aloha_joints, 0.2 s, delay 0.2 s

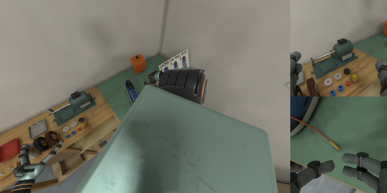R joints -24 55 77 64 -57 71, 285 -571 859, 4 5 -100, 8 -100 -5, 12, tips 0 -15 129, 12 14 131, -12 14 131. L joints 5 12 87 87 -53 -1, 588 133 1075, 62 -76 -19, -78 -58 -20, 126, tips 0 75 145, 12 -74 147, -12 -74 147. Torso joints 901. Base. Head -62 57. Camera 84 -64 1649, 25 -48 -84, -89 -46 0
[0.084, 0.205, 1.517, 1.510, -0.923, -0.023, 1.00, 0.000, 0.075, 0.145, 0.012, -0.074, 0.147, -0.012, -0.074, 0.147, -0.418, 0.955, 1.344, 1.121, -1.000, 1.237, 0.09, 0.000, -0.015, 0.129, 0.012, 0.014, 0.131, -0.012, 0.014, 0.131, 0.901, 0.000, 0.000, 0.000, -1.089, 0.999]

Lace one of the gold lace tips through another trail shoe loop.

[0.083, 0.205, 1.518, 1.508, -0.922, -0.022, 1.00, 0.000, 0.075, 0.145, 0.012, -0.074, 0.147, -0.012, -0.074, 0.147, -0.433, 0.973, 1.360, 1.142, -0.997, 1.246, 0.09, 0.000, -0.015, 0.130, 0.012, 0.014, 0.131, -0.012, 0.013, 0.131, 0.901, 0.000, 0.000, 0.000, -1.087, 0.999]
